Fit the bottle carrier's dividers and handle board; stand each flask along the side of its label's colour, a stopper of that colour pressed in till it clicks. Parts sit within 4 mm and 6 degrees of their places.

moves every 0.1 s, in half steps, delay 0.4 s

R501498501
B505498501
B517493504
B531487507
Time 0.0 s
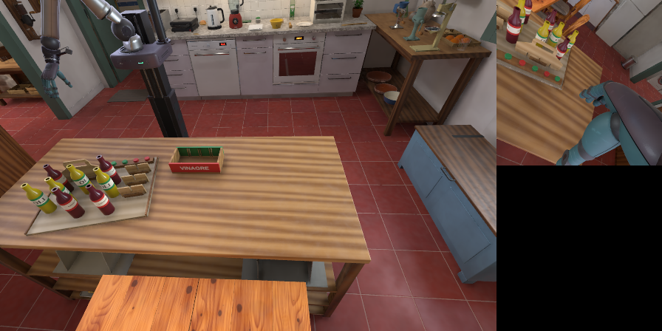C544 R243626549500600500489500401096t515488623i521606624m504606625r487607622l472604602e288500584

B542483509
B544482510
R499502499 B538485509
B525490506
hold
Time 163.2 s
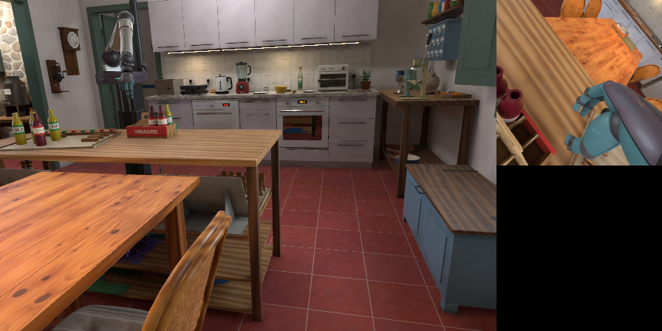C516 R328531749501600499514499401038t515520624i524573625m506573625r490541565l479539559e307416836

R354500496500518500500
R353498493500518500500
R353500493500518500500
R354500491500518500500
R353502493500518500500
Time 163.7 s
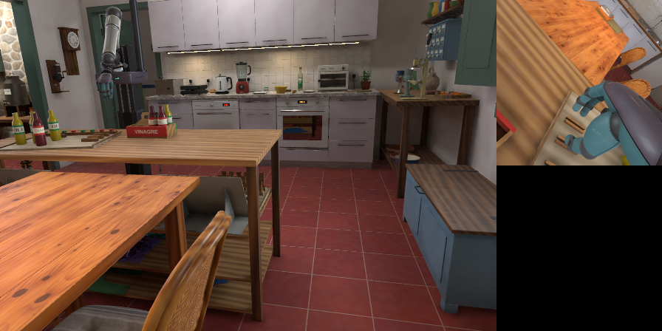C516 R298531747500600499502499400038t515520624i524573625m506573625r490540566l478539560e291410830

R353504493500516500500
R353504493500516500500
R354506491500516500500
R354510491500516500500
R355514489500514500500
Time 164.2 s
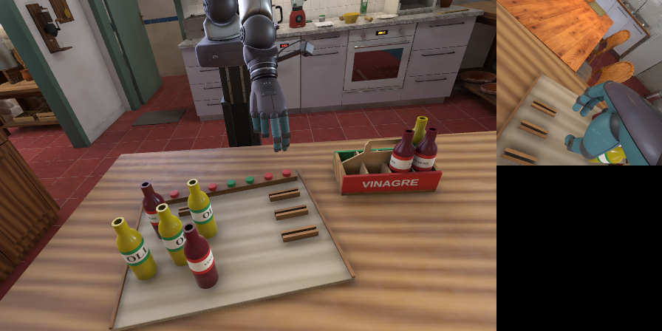C536 R504582384501600499506499400038t515520624i524573625m506573625r490540566l478539560e495459464

R364518466500512500500
R379522470499510501500
R401526476499508501500
R433532486
R462534494
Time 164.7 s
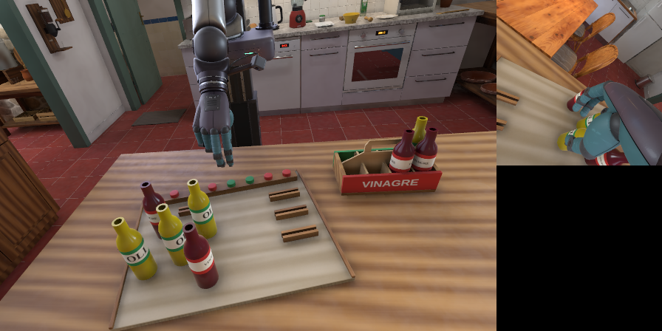C536 R474584377500600500495500400038t515520624i524573625m506573625r490540566l478539560e475461457

R483524497
hold
hold
hold
hold
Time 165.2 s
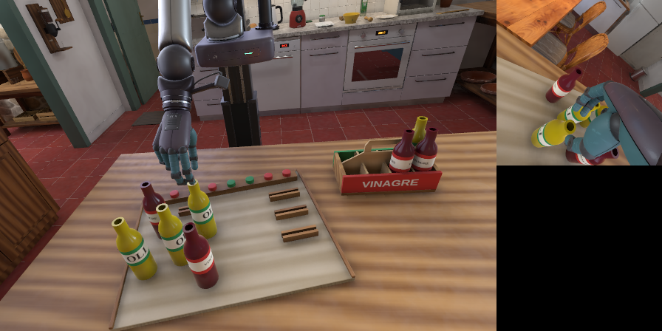C536 R455590372500600500490500401038t515520624i524573625m506573625r490540566l478539560e460467452

hold
hold
R500500503
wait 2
R501510501501500499500
R503522503t500505500i500495500m500495500
R501532501
R500534503t500505500m500495500
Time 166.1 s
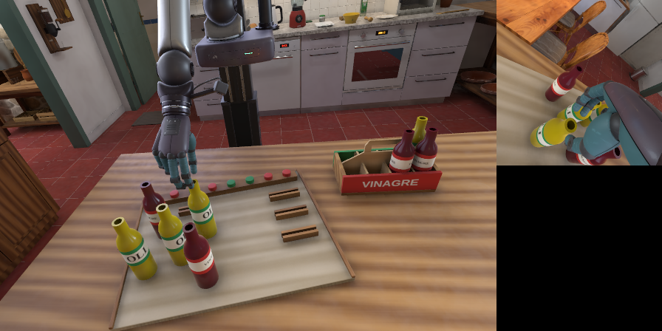C536 R455592371500600499490499401038t515520624i524573625m506573625r490540566l478539560e460469451

R500530503t500504500i500495500m500495500
R500522503t500504500m500495500
Rt500504500i500495500m500495500
Rt500504500i500495500m500494500
Rt500505500i500495500m500494500
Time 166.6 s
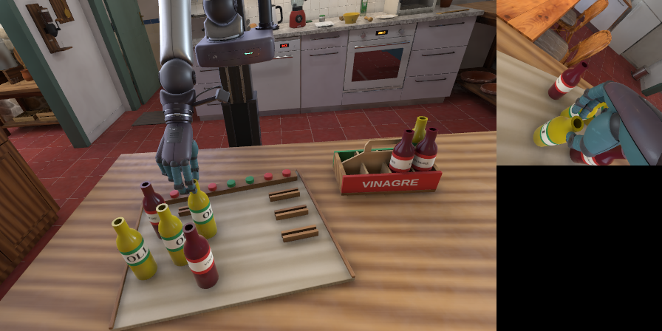C536 R455597371500600500490500401028t515525624i524568625m506568626r490540566l478539560e460472449

Rt500499500i499495500m500499500
Rt500505498i499498499m500497498
Rt501514496i499495498m500493497r500501498l500500498
Rt502522493i498492497m500490496r500500497l501500497
Rt501517496i499493498m500492497
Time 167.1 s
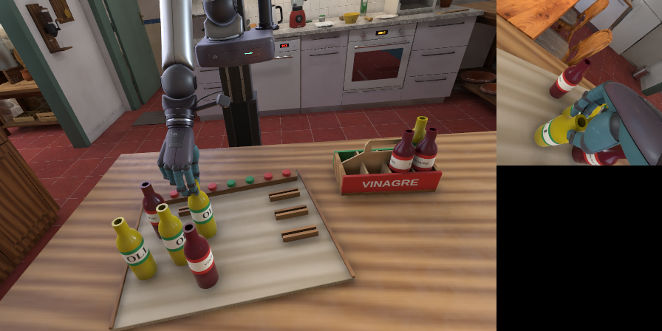C536 R455599371500600500490500401018t515528625i524562626m506562626r490540566l478539560e460474448

Rr500500497l501501497
R500496503m500491496r500500497
R500486503l501501498
R504470504r500500497l500500498
R519452510t501517494i498492497m499491496l500500498
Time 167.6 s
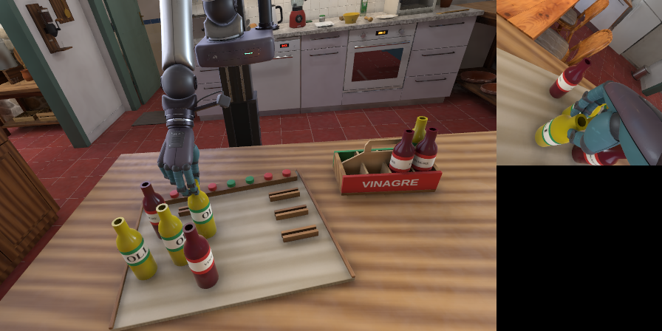C536 R455599371500600500490500401016t515530624i524561625m506561626r490540563l479539557e460474448

R539438521500498500500t501519494i498491497m499490496r500501497l500500498
R566428533500494500500t502521493i498490497m499489495l500501498
R587428545500490500500t502522492i498489496m500488494r500501498
R604432553500486500500r500501499
R614438557500484500500i498490496r500501499l500501499
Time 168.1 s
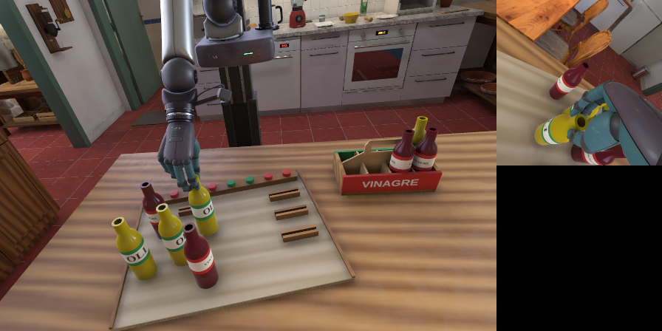C536 R457595372500600500490500401016t515530624i524561625m506561626r490540559l479540553e461471450

R620442560500482500500
R620446560500480500500
R621450561500480500500r499501499
R621452561501478499500
R623454563501478499500
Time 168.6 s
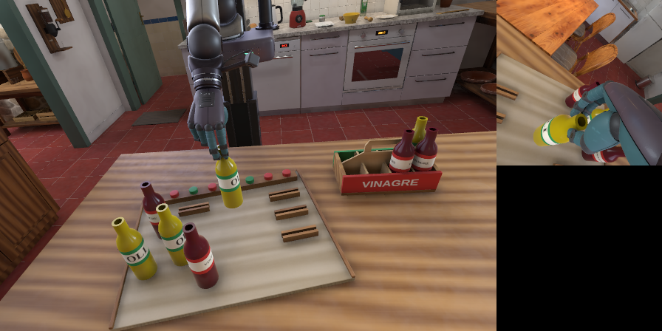C536 R477581382500600500498500400015t516531624i524561625m506561626r490542557l478541551e473459460

R623454563500476497500
R624456561499476499500
R624458561500476500500
R626462563500476500500
R626464563500476500500
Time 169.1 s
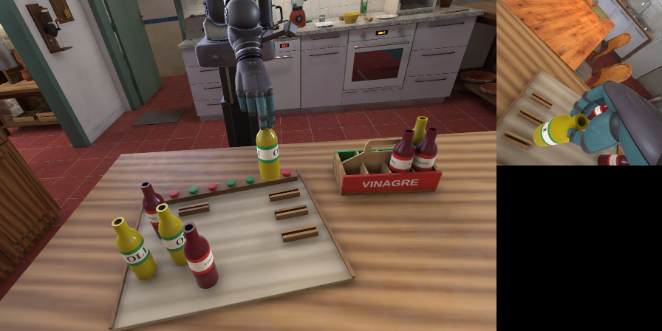C536 R503572394500600500513500401015t516531624i524561625m507561626r490542556l478542551e487450472

R626466563500476500500
R627466561500474497500
R628470560500476497500
R628474560500476500500
R630478558500478500500
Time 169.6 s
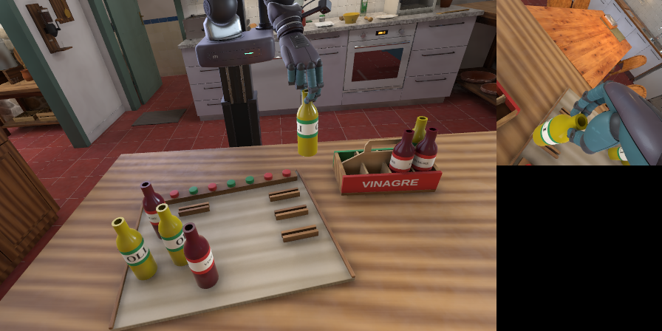C536 R529564407500600500531500405015t516531624i524561625m507561626r490542556l478542551e497446485

R631482557500478500500
R633492553499478499500t500521492r500501500
R631502549499480499500
R625518537499482499500
R614534523501486499500
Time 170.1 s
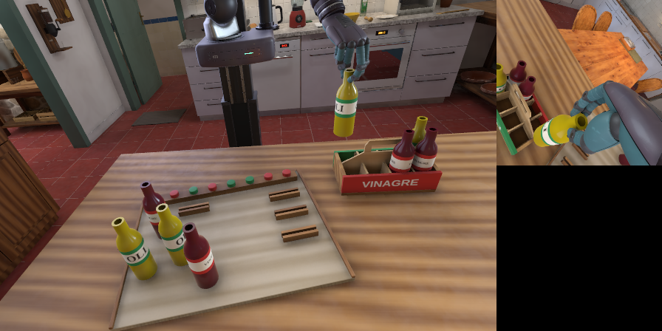C536 R557559419500600500546500411015t516531624i524561625m507561626r490542556l478542551e506445495

R593556507501490499500
R576574493501492499500
R553582482
R535580481499498499500
R518566487
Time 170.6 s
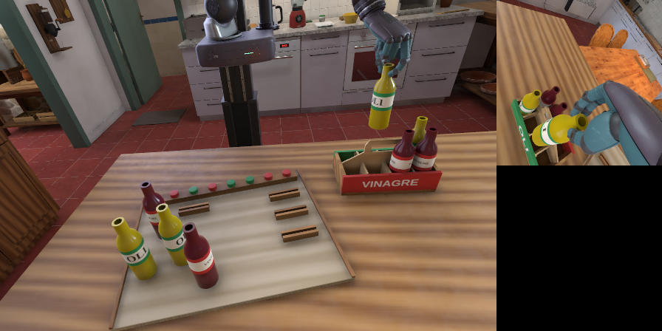C536 R583563426501600500558500418015t515531624i524561625m507561626r490543556l478542551e519452497

R508548494
R501526499
hold
hold
hold
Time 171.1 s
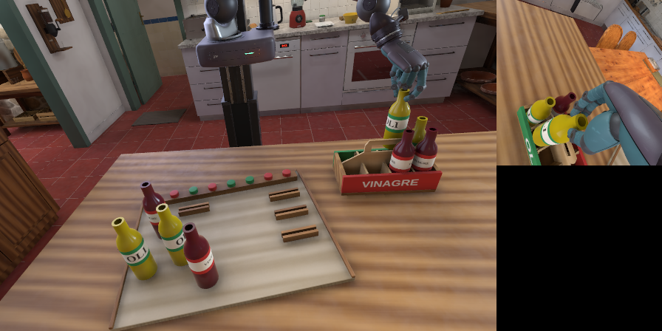C536 R593579423501600500560500420015t515531624i524561625m507561626r490543556l478542551e531465490

hold
hold
hold
R497494503
hold
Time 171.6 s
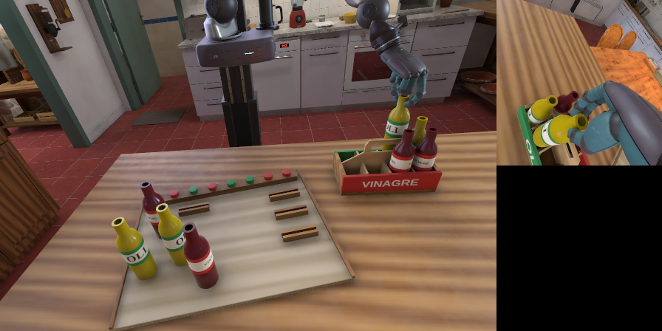C536 R594582423501600500560499420015t515531624i524561625m507561626r490543556l478542551e533467490

hold
R497494500
R496496496
R493496493
R493496490
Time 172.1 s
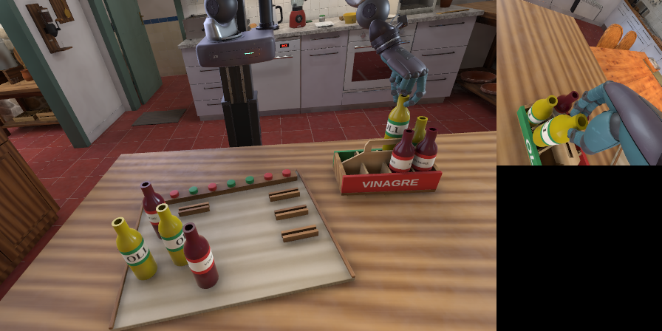C536 R594582423501600500560499420015t515531624i524561625m507561626r490543556l478542551e532467490

R493496493
R496498496
R497500500
R499502501
R499502501
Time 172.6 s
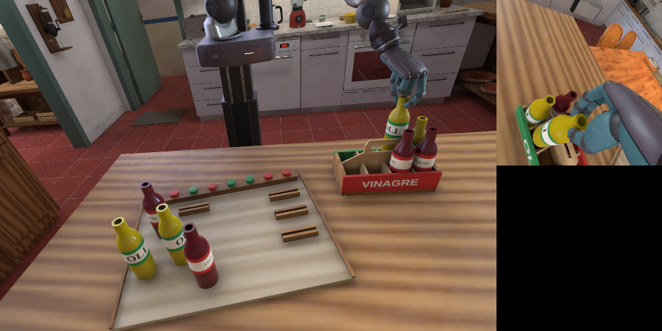C536 R593582421501600500560499420015t515531624i524561625m507561626r490543556l478542551e532467488

R497506503
R497508503
R497510503
R499510504
R500510503
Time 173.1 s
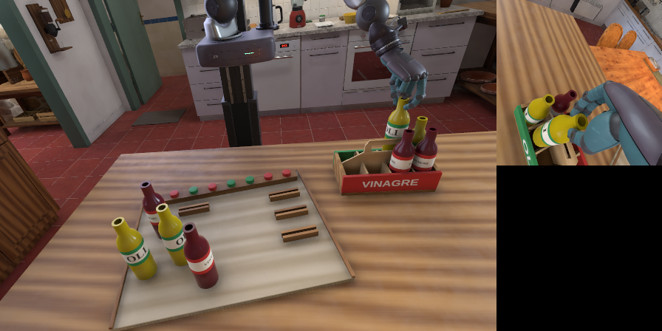C536 R593583421501600500560499420015t515531624i524561625m507561626r490543556l478542551e532468487

R499510501
R499510501
R497510503
R497510503
R497510503t502521493m499487494
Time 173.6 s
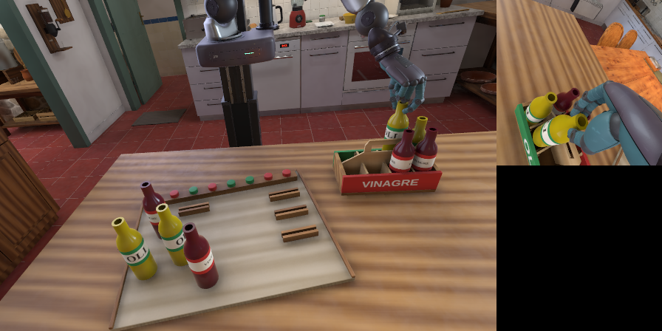C536 R593586421501600500560499420015t515531624i524561625m507561626r490543556l478542551e533470487

R497510503
R497510503
R497510503
R499510501
R499510501
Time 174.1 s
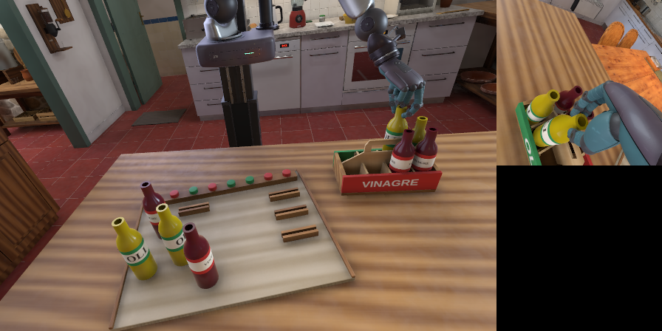C536 R593589421501600500560499420015t516531624i524561625m506561626r490543556l478542551e535472486

R497510503
R497510503
R497510503
R499510501
R499510501
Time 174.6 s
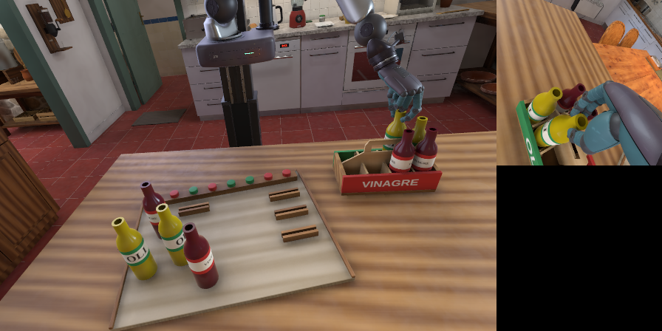C536 R593593421501600500560499420015t516530624i524561625m506561626r490543556l478542551e536474486

R499510501
R497510503
R497510503
R497510503t500521493
R499510501
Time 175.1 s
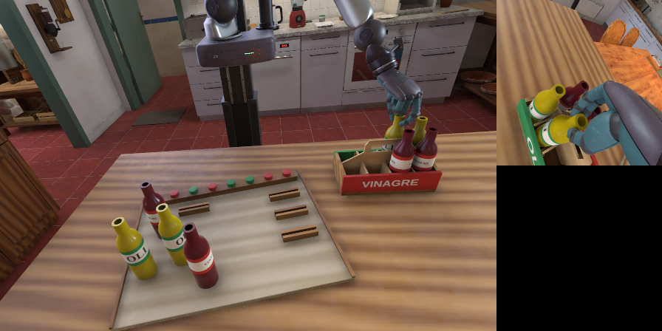C536 R593596421501600500560499420015t516530624i524561625m506561626r490543556l478542551e537476485

R499506501
hold
R497498503
hold
hold
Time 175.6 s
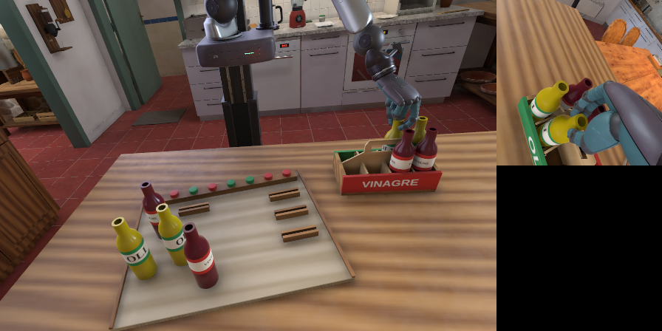C536 R593599421501600500560499420015t515530624i524561625m506561626r490543556l478542551e538478485

R499498501t500511497i499495499m500494497
R499500501t501500500i500499500m500499500
Rt500498500i500502500m500502500
Rt500496500i500504500m500504500
Rt499492500i500509500m500511500r500499502l500499501
R496496501i499510500m500510500r500500504l500500503
R497484503t500496500i499506500m500506500r500499504l500499504
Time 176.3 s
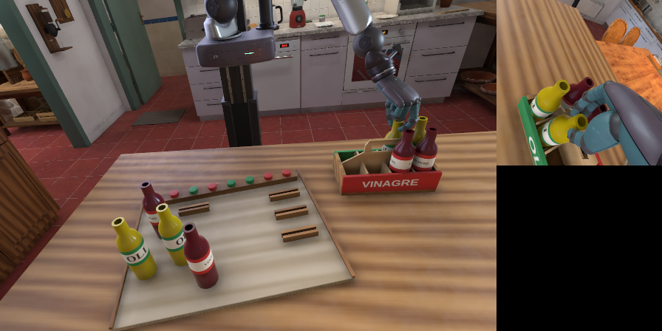C536 R593599421501600500560499420017t515529624i524561625m506562626r490543556l478542551e539479484

R496466501t500498500i500504500m500503500r500497504
R489444497r500497504l501498505
R479430490i500501500r500499504
R456428477500504500500r500501503
R431436462500506500500r500500502
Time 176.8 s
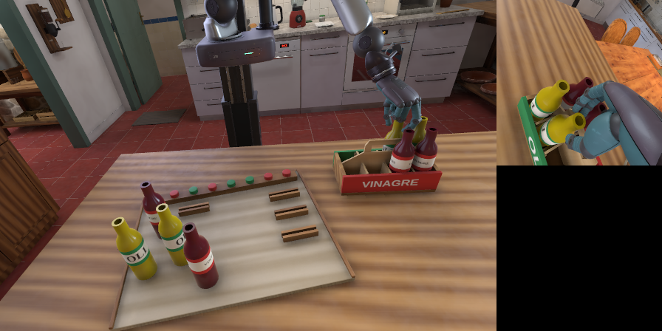C536 R593599421501600500560499420036t515521624i524572625m506572626r490543559l478541554e538478484

R409452448500510500500r500500502l501500501
R393466438500514500500
R384478433500516500500
R381486430500516500500
R380490429500518500500
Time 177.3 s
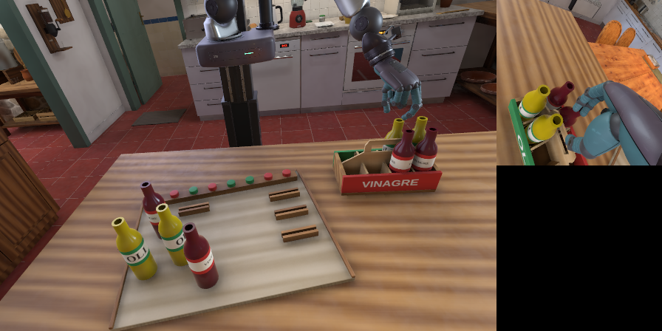C536 R587587417501600500558499419038t515520624i524573625m506574626r490540565l478539559e530469484

R378494430500518500500
R380494431500520500500
R380496431501520501500
R378498430501520501500
R378498430500520500500
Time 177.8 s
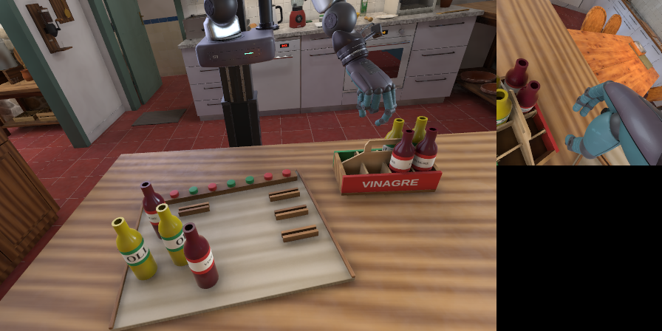C536 R564582403501600500549499413038t515520624i524573625m506574626r490540566l479539559e517463474

R378498430500522500500
R378498430499522501500
R378498430499522501500
R378498430500522500500
R378496430500520500500
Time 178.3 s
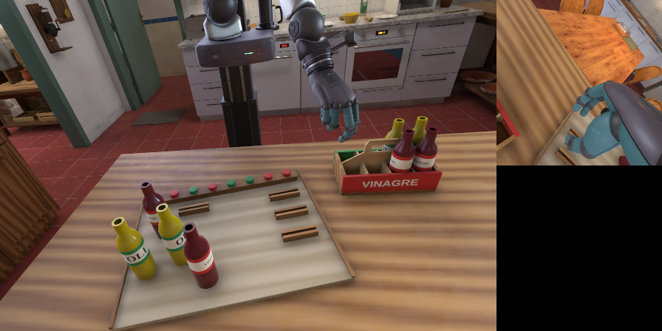C536 R539582388501600500536500407038t515520624i524573625m506574626r490540566l479539559e503462465

R378498430500520500500
R380498431500520500500
R380498431500520500500
R378500430499520501500
R378502430499520501500
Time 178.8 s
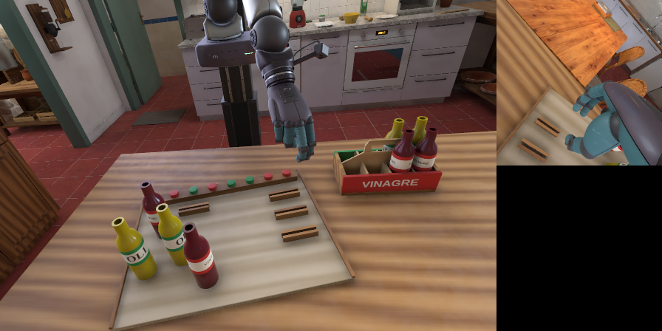C536 R514581372500600500521500402038t515520624i524573625m506574626r490540566l479539559e490464457

R381506430500518500500
R383510429500518500500
R383516429499516499500e433562463
R387522430497514500500e436570463
R401526438497512500500e443572467
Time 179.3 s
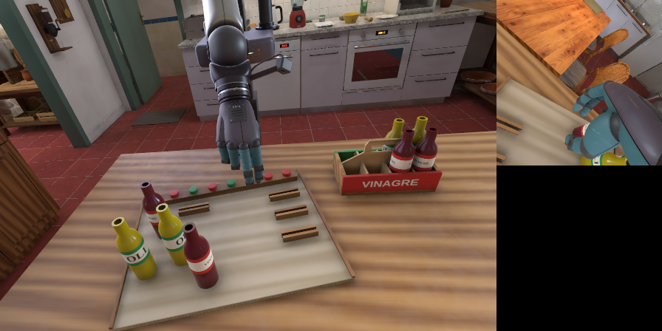C536 R489582357500600500507500400038t515520624i524573625m506574626r490540566l479539559e477470450

R420530451499510501500
R448534467
R471532484
R489524495
hold
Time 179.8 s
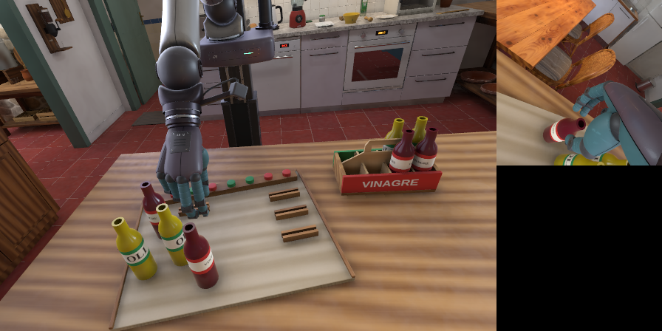C536 R466586342500600500496500400038t515520624i524573625m506574626r490540566l479539559e464483442

hold
hold
hold
hold
hold
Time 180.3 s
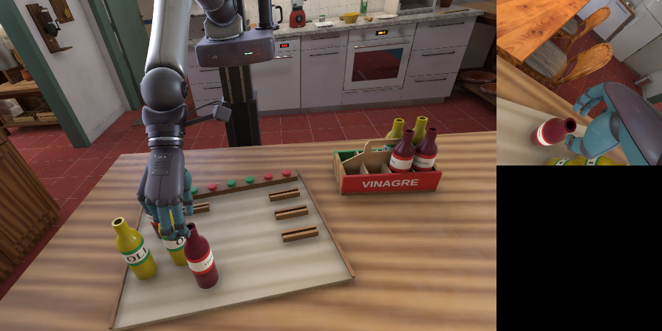C536 R459592337500600500493500400038t515520624i524573625m506574626r490540566l479539559e460491439

R500498503
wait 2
R501510501
R503522503t500505500i500495500m500494499
R503532503
R501532501t500505500i500495500m500494500
R500528503t500504500i500495500m500495500
R500520503t500504500i500495500m500495500
Rt500504500i500495500m500495500
